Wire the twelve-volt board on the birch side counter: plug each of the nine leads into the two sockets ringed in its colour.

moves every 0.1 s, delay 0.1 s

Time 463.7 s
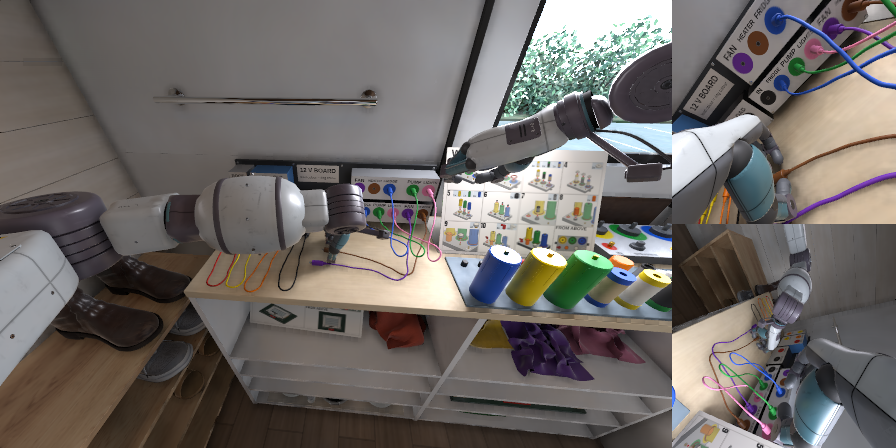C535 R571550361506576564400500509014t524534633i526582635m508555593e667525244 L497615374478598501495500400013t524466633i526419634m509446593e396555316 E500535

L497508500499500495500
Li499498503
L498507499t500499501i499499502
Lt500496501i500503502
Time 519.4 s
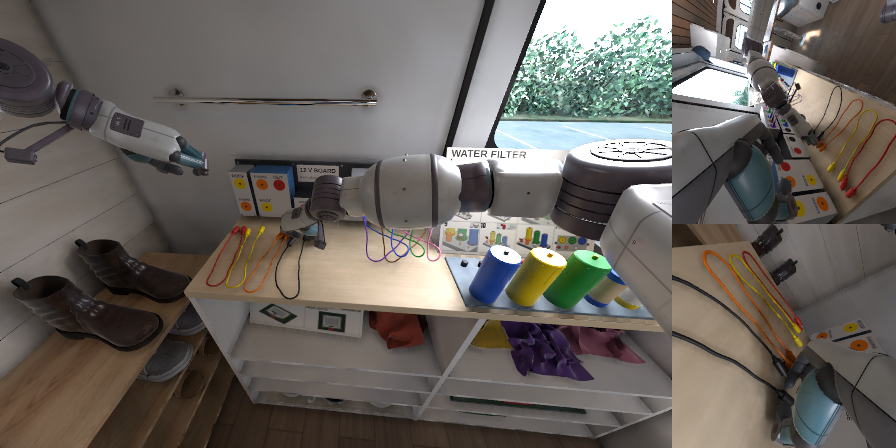C535 R477612391515587547405500530014t524534633i526582635m508555593e598536320 L418552374506577564400500509014t525466634i526418635m509445593e335525249 E500535

R502501508
R502501507
hold
hold
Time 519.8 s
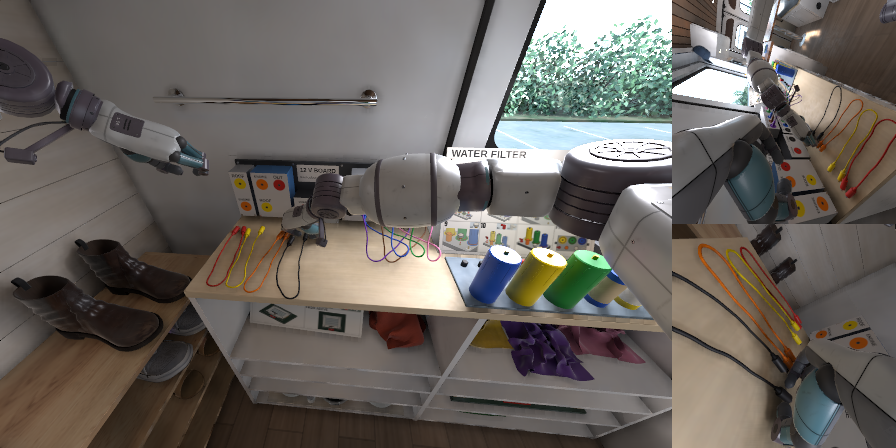C535 R478612393515587546405500530014t524534633i526582635m508555593e597536320 L418552374506577564400500509014t525466634i526418635m509445593e335525249 E500535

R500501501498500501500
R501502500495499502500
R501503500491498503500i499500501
R501504500487497503500
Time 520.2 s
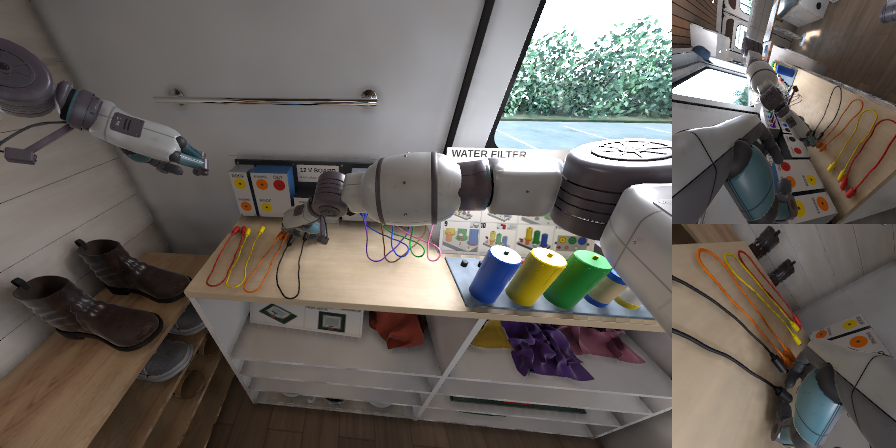C535 R478612392513590543404499529014t524534633i526583635m508555593e598536320 L418552374506577564400500509014t525466634i526418635m509445593e335525249 E500535

R501505500485496503500
R501506500485496504500i500500501e496505502
R500507499487497503500
R500507499489497502500i499500502
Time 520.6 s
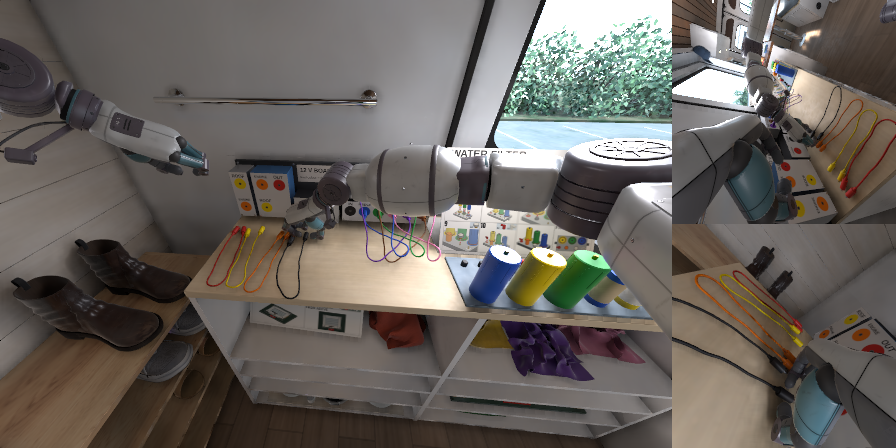C535 R478613392505597523403499525014t524534633i526582634m508555593e597537320 L418552374506577564400500509014t525466634i526418635m509445593e335525249 E500535

R500507499493498501500
R500506499495499500500
hold
R500507498499499499500t500501500i500499501
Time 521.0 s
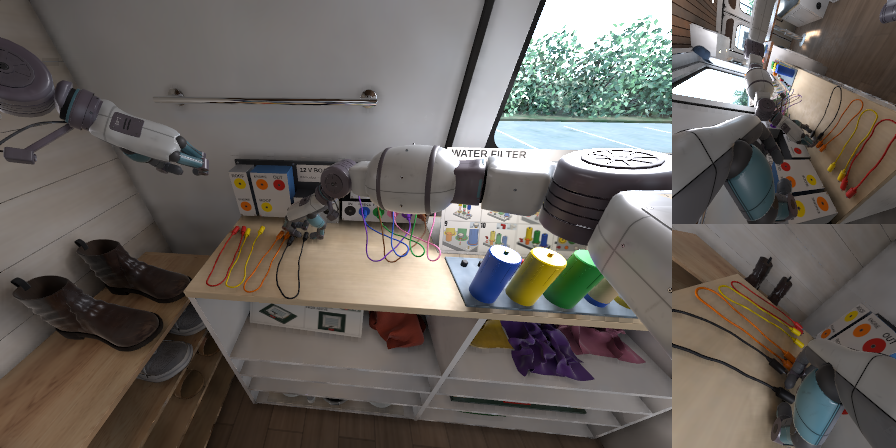C535 R477613392503599516403499523013t524534633i526581635m508555593e596539321 L418552374506577564400500509014t525466634i526418635m509445593e335525249 E500535

Rt500505500i500496501
hold
R501506499i500496501
Ri500496501
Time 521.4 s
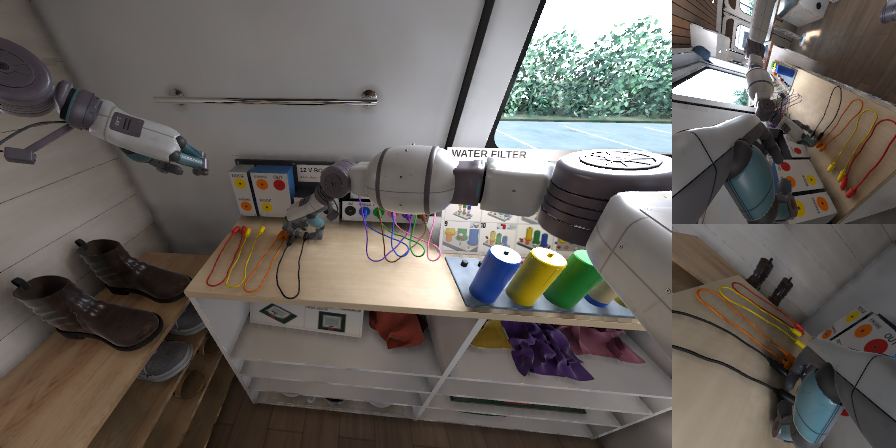C535 R477613391503599516403499522008t524538633i526578634m508555593e596540321 L418552374506577564400500509014t525466634i526418635m509445593e335525249 E500535

Rt500501500
Rt500502500i500497501
Rt500503500i500497501
Rt500504500
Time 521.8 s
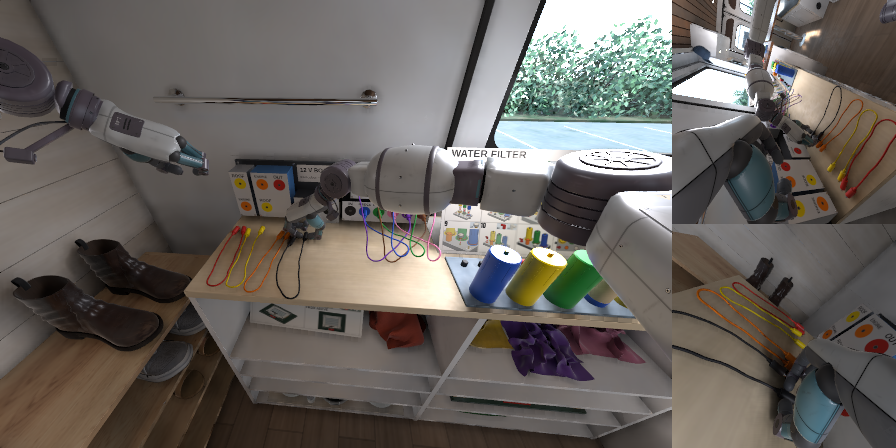C535 R477613391503599516403499522003t524541633i527574634m508555593e596540321 L418552374506577564400500509014t525466634i526418635m509445593e335525249 E500535

Rt500500501i500500501
Rt501500500
Rt501502499i500498500m500500497
Rt501504498i501497499m500499496
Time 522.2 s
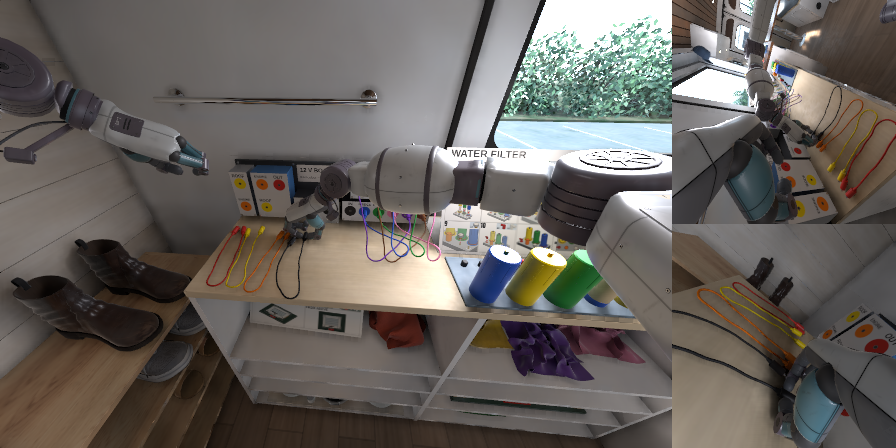C535 R477613391503599516403499522002t524542633i527574634m508555592e596540321 L418552374506577564400500509014t525466634i526418635m509445593e335525249 E500535

hold
Ri500496500m500500496
Ri500496500m500500496
Rm500500496
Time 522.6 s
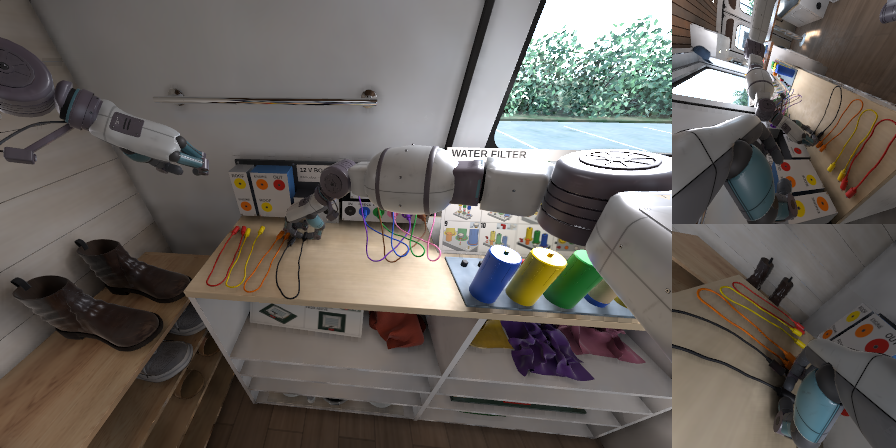C535 R477613391503599516403499522001t524543632i527573634m509554587e596540321 L418552374506577564400500509014t525466634i526418635m509445593e335525249 E500535

Ri500497500
R502504500t500501500i500499500m500500501
R502503500t500499500i500501500m500500503
R502502500
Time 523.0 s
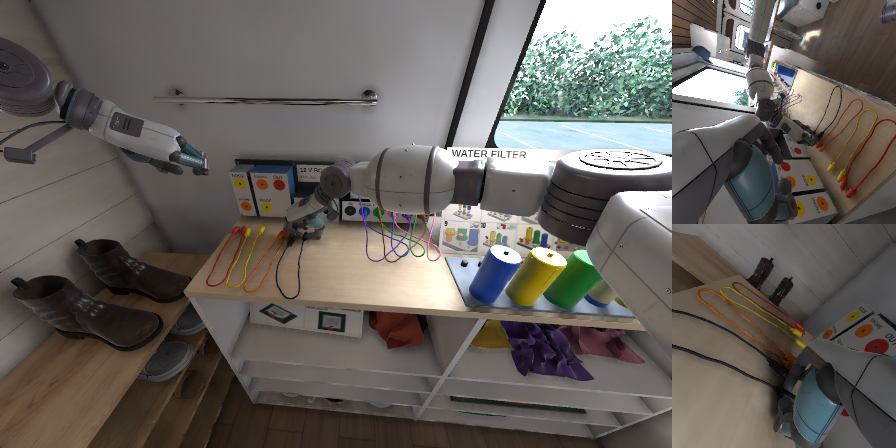C535 R477613391503599516403499522001t524542633i527574633m509554586e596540321 L418552374506577564400500509014t525466634i526418635m509445593e335525249 E500535

R501500500t500499500i500501500
R501499500500499500500t500498500i500501500
R500499499500497500500t500496500i499503500
R499499497501494500500t500494500i499506501m500500501
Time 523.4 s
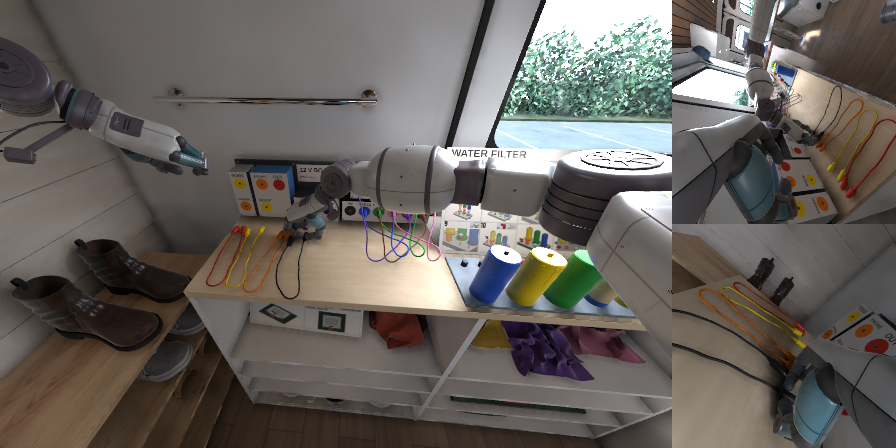C535 R477613391503599516402500521005t524540632i527576633m509554588e596540321 L418552374506577564400500509014t525466634i526418635m509445593e335525249 E500535

R497500496501493500500m500500503
R498503497501494500500i499504501m500500504
R499505498500496500500t500498501e498502501
R500505499i500502501m500501502
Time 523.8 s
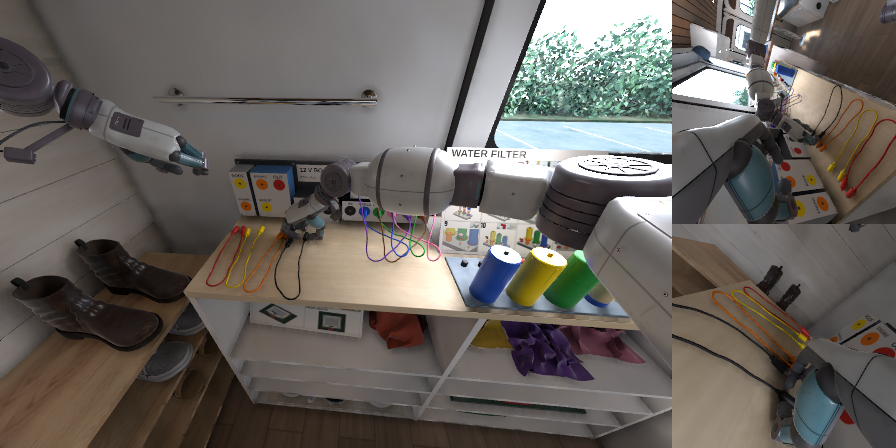C535 R477613390501598518401499513012t524535633i526581634m509554591e596542321 L418552374506577564400500509014t525466634i526418635m509445593e335525249 E500535

hold
Ri499503502m500500501
R500505499500500499500t500503500i500499502
Rt500505500i500497501
hold
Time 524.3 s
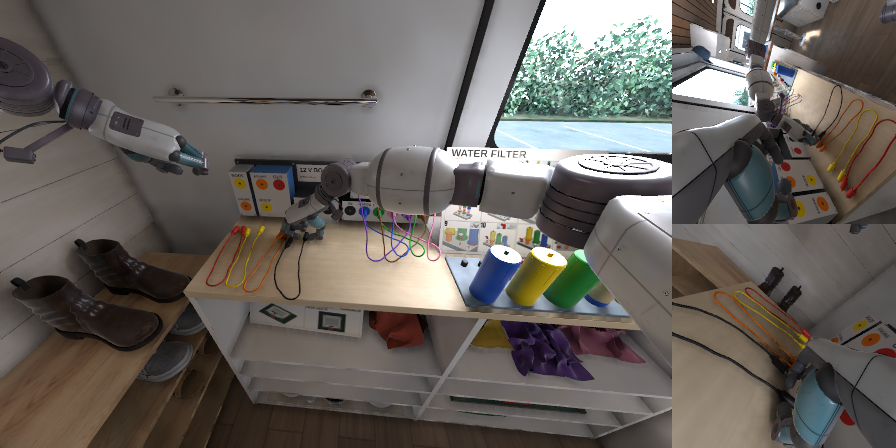C535 R476613390501598518401499512011t524536633i526580634m509554593e596541321 L418552374506577564400500509014t525466634i526418635m509445593e335525249 E500535

R501505500i500497501
Ri500497501
Rt500501500
Rt500502500i500497501
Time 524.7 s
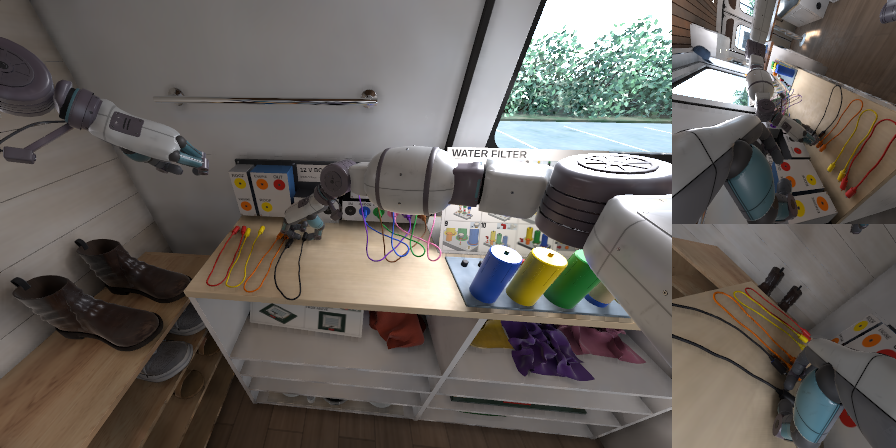C535 R476613390501598517401499512005t524540633i527577634m509554593e596541321 L418552374506577564400500509014t525466634i526418635m509445593e335525249 E500535

Rt500503500i500497501
Rt500504500
Rt501500500i500497501
Ri500500501
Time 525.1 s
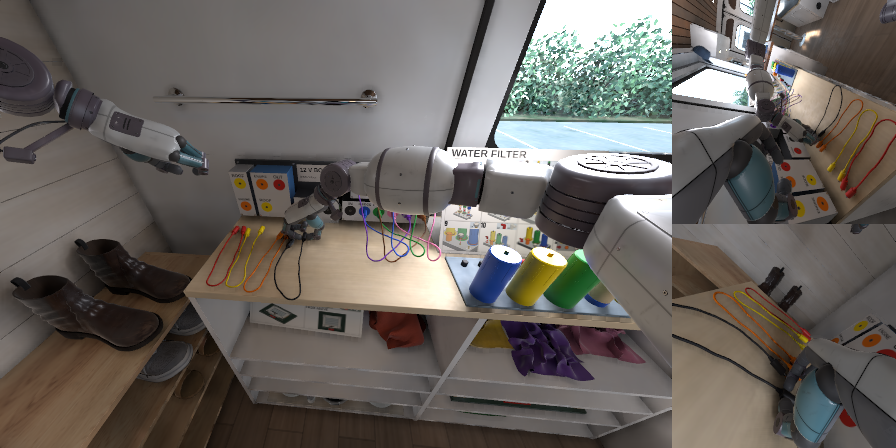C535 R476613390501598517401499512002t524542633i527574634m509554593e596541321 L418552374506577564400500509014t525466634i526418635m509445593e335525249 E500535

Rt501502499i500499500m500500497
Rt500505498i500497499m500499496
hold
Rm500500496
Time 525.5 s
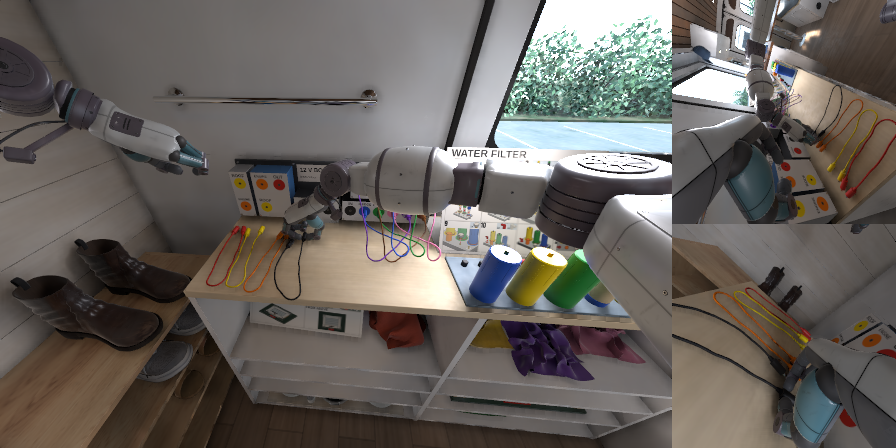C535 R476613390502598517401499512000t524543633i527574634m509554590e596541321 L418552374506577564400500509014t525466634i526418635m509445593e335525249 E500535

Ri501496500m500500496
Rm500500496
Rm500500496
Rt500504498i500496499m500500496
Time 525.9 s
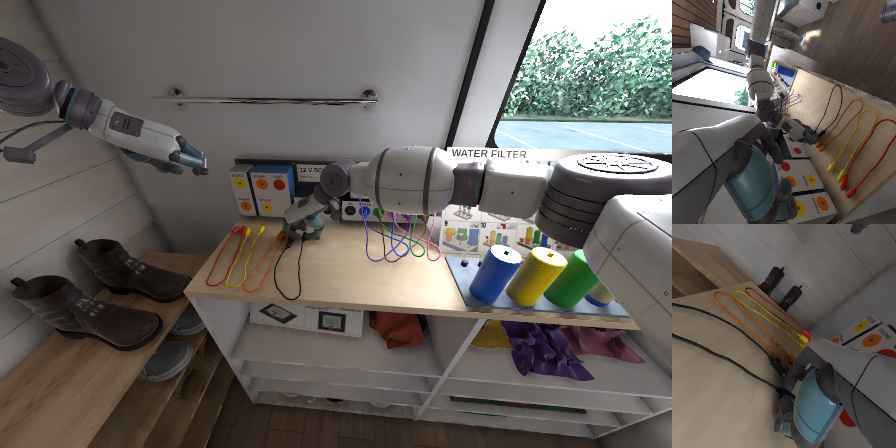C535 R476613390501598518401499512000t524543633i527573634m509554585e596541321 L418552374506577564400500509014t525466634i526418635m509445593e335525249 E500535

Rt501504498m500500496
R501505500504500499500m500501497
R501504500510500498500
R502504500516500497500
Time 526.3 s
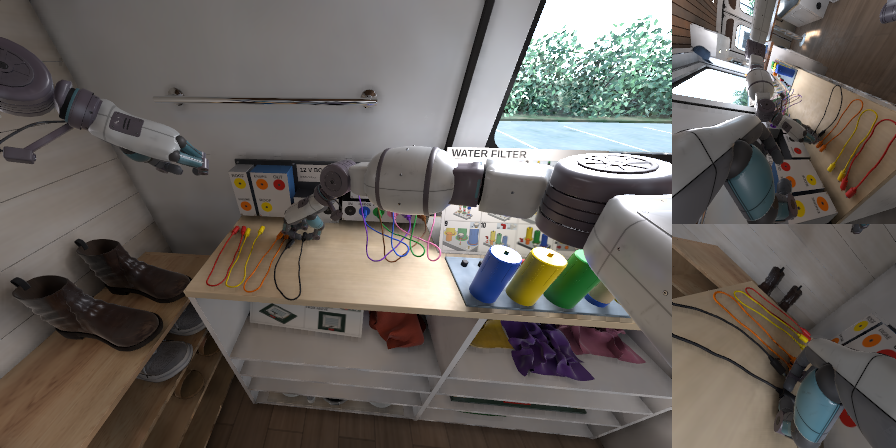C535 R476613390502598521401499512000t524543632i527573633m509554580e596540321 L418552374506577564400500509014t525466634i526418635m509445593e335525249 E500535

R502504500518500497500m500501498
R502504499519500497500
R501504499518500497500e506493497
R501504500518500498500
